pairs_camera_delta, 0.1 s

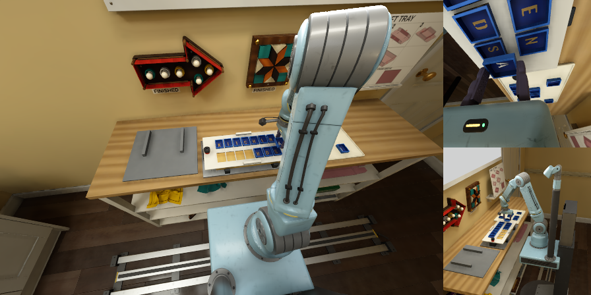R 261 -50 675, 1 59 81, -13 -80 59, 49. Base. Camera 614, 0 -60 -80

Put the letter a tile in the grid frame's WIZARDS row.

position x=-62 y=+13 z=-10 rotation rx=+0.0 ry=-0.1 rz=-0.1 grip=-4 | base forward=+0 left=+0 turn_left=+0.0
